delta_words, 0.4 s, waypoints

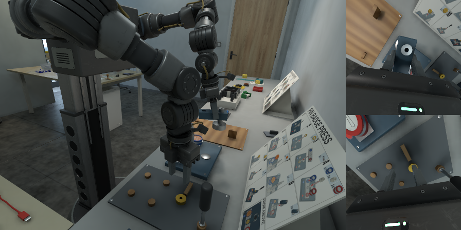R 31 378 438, 4 100 5, 73 0 -68, 45. L 179 273 682, 26 97 -2, -8 0 -100, 40. Base. Camera 451, 1 38 92, 100 -3 0

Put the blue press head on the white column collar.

R right 8 down 24 near 35 tipnear 3 ccw 6 tipleft 2 L left 40 up 10 near 38 cw 17 close 39 B500500500
